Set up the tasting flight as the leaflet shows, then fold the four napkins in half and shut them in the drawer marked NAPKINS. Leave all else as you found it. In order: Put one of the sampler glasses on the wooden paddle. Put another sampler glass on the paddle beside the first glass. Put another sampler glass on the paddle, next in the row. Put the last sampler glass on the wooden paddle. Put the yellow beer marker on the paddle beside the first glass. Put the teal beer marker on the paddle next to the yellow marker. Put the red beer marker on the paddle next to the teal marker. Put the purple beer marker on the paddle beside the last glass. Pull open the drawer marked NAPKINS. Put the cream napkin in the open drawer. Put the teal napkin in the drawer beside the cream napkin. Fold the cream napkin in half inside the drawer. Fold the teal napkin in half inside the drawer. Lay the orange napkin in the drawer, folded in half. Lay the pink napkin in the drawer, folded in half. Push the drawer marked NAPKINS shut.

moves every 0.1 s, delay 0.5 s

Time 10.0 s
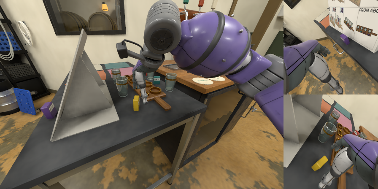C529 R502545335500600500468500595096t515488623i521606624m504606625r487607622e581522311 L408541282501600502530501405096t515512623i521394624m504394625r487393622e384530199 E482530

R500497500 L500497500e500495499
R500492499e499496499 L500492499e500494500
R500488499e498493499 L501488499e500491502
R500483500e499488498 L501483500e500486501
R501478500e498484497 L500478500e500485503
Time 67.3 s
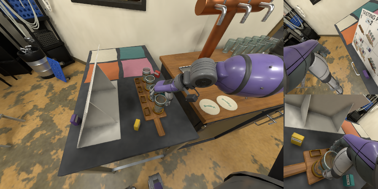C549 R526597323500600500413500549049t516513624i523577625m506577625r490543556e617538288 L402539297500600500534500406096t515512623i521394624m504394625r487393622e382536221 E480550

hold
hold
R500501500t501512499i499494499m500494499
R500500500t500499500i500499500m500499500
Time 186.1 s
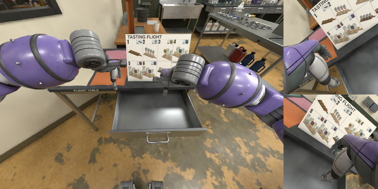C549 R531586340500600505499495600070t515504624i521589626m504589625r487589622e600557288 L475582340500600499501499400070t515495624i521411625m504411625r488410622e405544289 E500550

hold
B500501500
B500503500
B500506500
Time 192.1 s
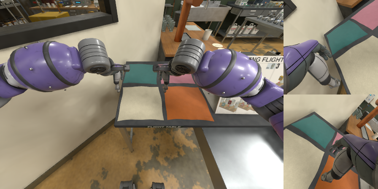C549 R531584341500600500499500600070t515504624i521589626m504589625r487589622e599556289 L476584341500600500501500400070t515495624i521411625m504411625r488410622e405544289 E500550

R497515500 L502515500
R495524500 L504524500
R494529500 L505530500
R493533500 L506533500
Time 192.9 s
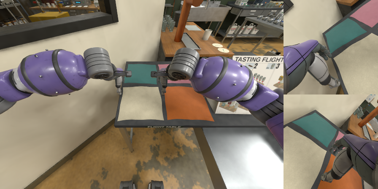C549 R529593341500600500499500600070t515504624i521589626m504589625r487589622e598560288 L477593341500600500500500400070t515495624i521411625m504411625r488410622e406549289 E500550

R494528499 L504529500
R497520500 L503520500
R499514500 L501513500
R500508500 L500508500
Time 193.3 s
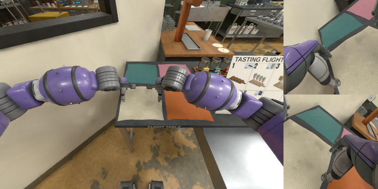C549 R527605341500600500499500600070t515504624i521589626m504589625r487589622e596565286 L479605341500600500500500400070t515495624i521411625m504411625r488410622e408554289 E500550

R500508500 L500508500
R500507500 L500506500
R500505500 L500505500
R500502500 L500503500
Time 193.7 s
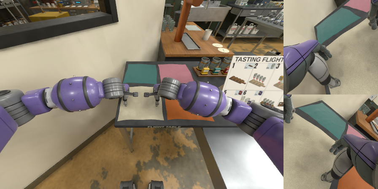C549 R525616341500600500499500600070t515504624i521589626m504589625r487589622e594570284 L481616341500600500500500400070t515495624i521411625m504411625r488410622e411559288 E500550

hold
hold
R500501500 L500501500
R500502500
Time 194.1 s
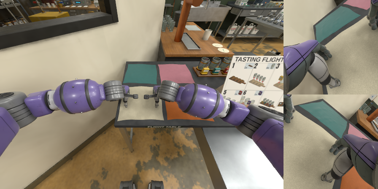C549 R525619341500600500499500600070t515504624i521589626m504589625r487589622e594571284 L481618341500600500500500400070t515495624i521411625m504411625r488410622e411561288 E500550

Rm501501500
hold
L500501500
R500502500
Rt500503500i500498500m500497500r500497500 Lt500496500i500503500m500503500r500503500
Rt500505500i500496500m500495500r500495500 Lt500494500i500505500m500505500r500505500
Ri500496500r500495500 Li500505500r500505500
Rt500506500i500495500m500495500r500495500 Lt500494500i500505500m500505500r500505500
Rt500506500i500495500m500495500r500495500 Lt500494500i500505500m500505500r500505500
Rm500495500r500495500 Li500505500m500505500r500505500
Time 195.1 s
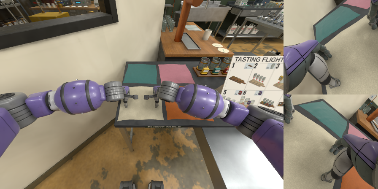C549 R525619341500600501499499600070t515504624i521589626m504589625r487589622e594572284 L481619341500600500500500400070t515495624i521411625m504411625r488410622e411561288 E500550

Rt500506500i500495500m500495500r500495500 Lt500495500i500505500m500505500r500505500
Rt500506500i500495500m500495500r500495500 Lt500495500i500505500m500505500r500505500
Ri500495500m500495500r500495500 Li500505500m500505500r500505500
Rt500506500i500495500m500495500r500495500 Lt500496500i500505500m500505500r500505500
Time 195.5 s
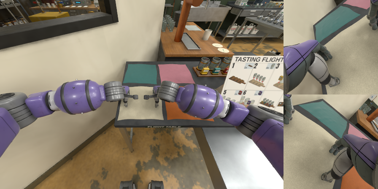C549 R525619341500600501499499600066t515506624i521586625m504587625r487584622e594572284 L481619341500600500500500400061t515491624i521416625m504413625r488415622e411561288 E500550

Ri500495500m500495500r500495500 Lt500496500i500505500m500505500r500505500
Rt500506500i500495500m500495500r500495500 Lt500496500i500505500m500505500r500505500
Ri500495500m500495500r500495500 Lt500495500i500505500m500505500r500505500
Rt500506500i500495500m500495500r500495500 Lt500496500i500506500m500505500r500505500
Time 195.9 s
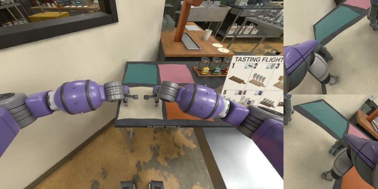C549 R525619341500600501499499600059t515509624i521583626m504582625r487578622e594572284 L481619341500600500500500400053t515487624i521421625m504417625r488422622e411561288 E500550

Ri500495500m500495500r500495500 Lt500496500m500505500r500505500
Rt500506500i500495500m500495500r500495500 Lt500496500i500507499m500505500r500505500
Ri500494500m500495500r500495500 Lt500496500i500507499m500505500r500505500
Rt501506500m500495500r500495500 Lt500496500i500507500m500505500r500505500
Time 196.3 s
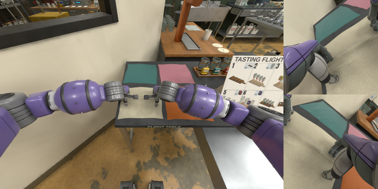C549 R525619341500600501499499600052t515512624i521580626m504577625r487571622e594572284 L481619341500600500500500400045t515483624i521424626m504423625r488428622e411561288 E500550

Rt501506500i500494499m500495500r500495500 Lt500496500m500505500r500505500
R501503499499500500500t500506500i500493499m500495500r500495500 Lt500496500i500505500m500505500r500505500
Rt500507500i500493500m500495500r500495500 Lt500496500i500507500m500505500r500505500
Rt500506500i500496500m500495500r500495500 Lt500495500i500507500m500505500r500505500
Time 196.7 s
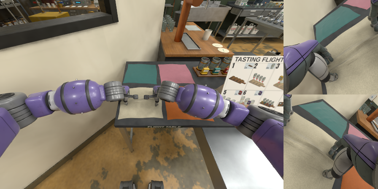C549 R525619341500600501499499600045t514514624i521579626m504570625r487564622e594572284 L481619341500600501501501400034t515478624i521429625m504429625r488435622e411561288 E500550

Rt500507500i500495500m500495500r500495500 Lt500495500i500507500m500505500r500505500
R500503501t500503500i500494500m500495500r500495500 Lt500495500i500508499m500506500r500505500
Ri500494500m500495500r500494500 Lt500495500m500506500r500505500
Ri500494500m500495500r500494500 Lt500495500i500503499m500506500r500505500
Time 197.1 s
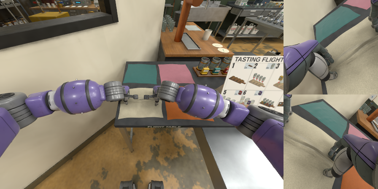C549 R525619341500600500499500600036t515518625i521573625m504565625r487559622e594571284 L481619341500600501500501400026t515475624i521433626m504433625r488440622e411561288 E500550

Ri500493500m500495500 Lt500495500m500506500r500505500
Ri500493499m500495500 Lt500495500m500501499
Ri500492499m500495500 Lt500495500
Ri500497499m500495500 Lt500495500
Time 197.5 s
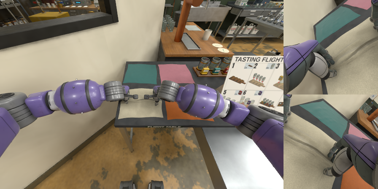C549 R525619341500600500499500600029t514519625i521567626m504558625r487553622e594571284 L481619341500600501501501400015t515469624i521439627m504439626r488446622e411561288 E500550

Rt501512498i499493498m500498499r500503500 Lt499494500
Rt502527493i499488496m501494496r500502500 Lt499494499
Rt504538486i499481492m501490494r500501500 Lt500493499
Rt504533485i499482492m501489495r500499500 Li500502499r500497500
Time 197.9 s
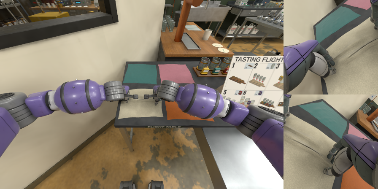C549 R525618342500600501499499600022t515521625i521563626m504552626r487547622e594571284 L481619341500600501500501400005t516463625i521442626m504442626r488452622e411561288 E500550

Ri499485493r500498500 Lt502484494i500509497m500504499r500495500
Rt503527487i498484493m501489495 Lt503471486i499516494m500508497
Rt504528486i499482492m503489495 Lt505465479i499520491m500510495r500498500
Lt505469481
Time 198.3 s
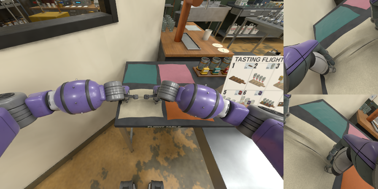C549 R525619341500600500499500600000t516537622i521552623m505548624r487549622e594572284 L481619341500600500500500400003t515460625i521441626m504442625r488452622e411561288 E500550

Rt504529485i499481491 Lt506471482
Rt505530485i500480491 Lt507472483
hold
hold
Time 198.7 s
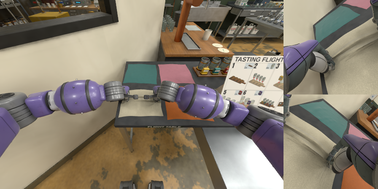C549 R525619341500600500499500600000t515539622i520552624m504546624r487547622e594572284 L481619341500600500500500400000t514451622i521444625m504445624r488448622e411561288 E500550

Rt504531484i498480490
hold
hold
hold
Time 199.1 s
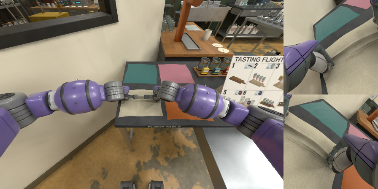C549 R525619342500600500499500600000t515539622i521551625m503546625r487547622e594572284 L481619341500600500500500400000t512449622i518444625m503446624r488448622e411561288 E500550

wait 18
R501500499 L500499500
R501498499 L500497500
R500495500t504531484 L500494500
R500492501 L500492500
R500491500 L500491500
R500491500 L500491500
R500490500 L500490500
R500489500t504531484 L500489500e499492503
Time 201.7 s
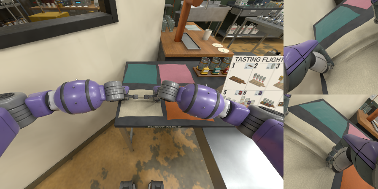C549 R525618341500600500499500600000t515539622i522551625m503546625r487547622e594571284 L481618341500600500500500400000t512449622i518444625m503446624r488448622e411561288 E500550

R500486500 L500487500
R500484500 L500485500
R500482500i497479490e501490505 L500482501t507475485i502518492m501506497
R500482500e501490506 L500482500t505483490i503513495m501503499
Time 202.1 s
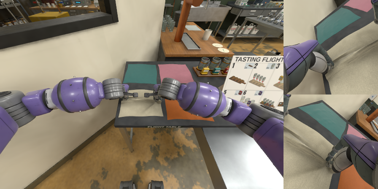C549 R525615341500600500499500600000t515539622i522551625m503546625r487547622e594570285 L481615341500600500500500400000t512449622i518444625m503446624r488448622e410559288 E500550

R500482501e500491505 L500482500t504492495i503508497m501501500
R500483500t504532483e500493504 L500483500t502501499i502503499m500498501
R500481500 L500481500t501506501i500499501m500497502
R500484500 L500483500i500499501
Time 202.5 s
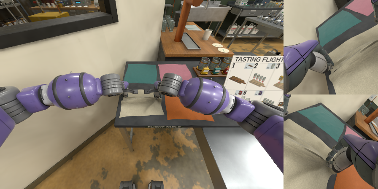C549 R525609341500600500499500600000t515540623i522551625m503546625r487547622e595568286 L481609341500600500501500400000t512449622i518444625m503446624r488448622e410556289 E500550

R500482501 L501482500m500498501
R500482500 L500482500t500507501i500501500m500502500r500501500
R500481500 L500481500t500504502i500505500m500506500
R499482500 L500482500i500505500
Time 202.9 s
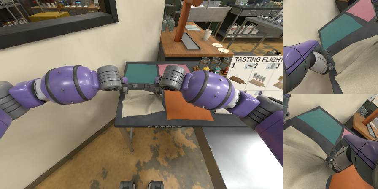C549 R525602341500600500499500600000t515539623i522550625m503546625r487547622e595565288 L481602341500600500501500400000t514451621i522444625m504445624r488448622e409553290 E500550

R499483500 L500483500i500505500m500505500
R500483500 L500483500t501498500m500502499e500489503
R501486500 L500486500t502486494i499511496m501506497
R500490500 L500490500t504473486i498518491m501509495
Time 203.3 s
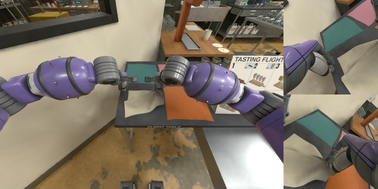C549 R525593341500600500499500600000t515539623i522550625m503546625r487547622e594561290 L481593341500600500501500400000t514458622i522443626m503443626r488448622e409549291 E500550

R500494500 L501494500t505470484i497519490m501510495
Lt504481491i499513494m501506497
L500500500t503491496i500508497m501503499
Lt501500500i499502500m501501500
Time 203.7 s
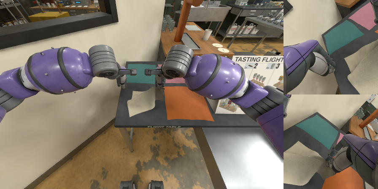C549 R525586341500600500499500600000t515539623i522550625m503546625r487547622e594558292 L481586341500600500501500400000t514459624i522448626m503449625r488449622e409545292 E500550

Lt500505501i497498501m500499500
hold
hold
hold
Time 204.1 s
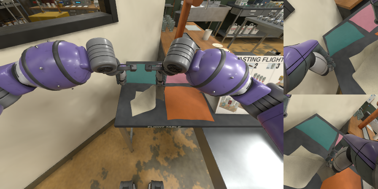C549 R525584341500600500499500600000t515539623i522550625m503546625r487547622e594557292 L481584341500600500500500400000t514453622i523451625m503451625r488449622e409544292 E500550

hold
hold
R502503500 L502502500t501502500i501500500
R505507500 L503505500t500511502i501490502m499491502r499491502
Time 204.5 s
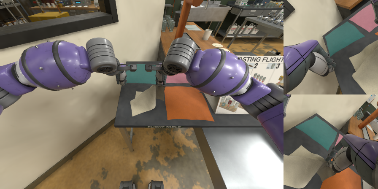C549 R525584341500600500499500600000t515539623i522550625m503546625r487547622e594557292 L481584341500600500501500400000t513456622i522449626m504450625r488449622e409544292 E500550

R509511500e509501493 L505508500t500529503i503473504m499477503r499477502
R511513500e511501491 L507509501t500537501i502461501m500468501r500467500
R513515500 L508509501t501530500i500471500
R512516500 L508510501i498482497m501485498
R511517500 L507510500i498493497m501491499r500492499
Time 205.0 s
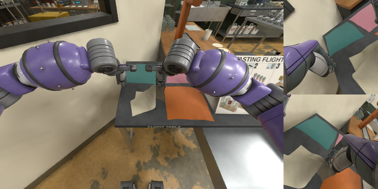C549 R525585341500600500499500600000t515539623i522550625m503546625r487547622e594558292 L481584341500600500501500400000t513457622i522450626m504449625r488449622e409545292 E500550

R510517500 L507510500t500501500i499494497r500495499
R509517500 L507510500i499497498m500496499
R509518500 L508510501i499499499
R508518500 L507510501t501499500
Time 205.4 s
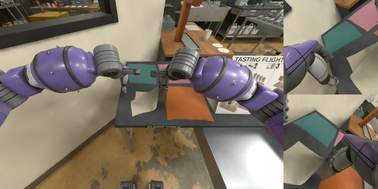C549 R531591341500600500499500600000t515539623i522550625m503546625r487547622e599559287 L484589341500600500501500400064t514495624i523415629m503416626r487415622e412547294 E500550

R507518500 L507510500
R506519500 L507510500
R506519500 L507510501
R505519500 L507511501
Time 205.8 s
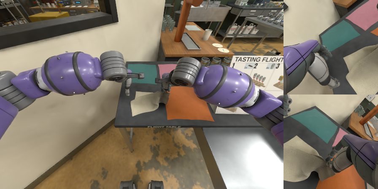C549 R535599341500600500499500600000t515539623i522550625m503546625r487547622e602562283 L487593342500600500501500400071t514496624i521410626m504411625r487410622e415550295 E500550

R504519500 L508510500
R503519500e501504496 L508509500
R502519500e501503497 L507509501
R502516500 L506508501
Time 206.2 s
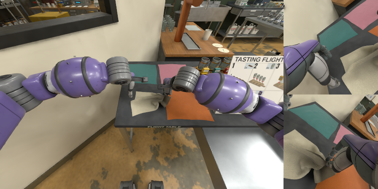C549 R537606341500600500499500600000t515539623i522550625m503546625r487547622e604564280 L490597342500600500501500400070t515496624i521410626m504410625r487410622e417552296 E500550

R502512500 L504506500
L502503500e501498501
hold
L500500500
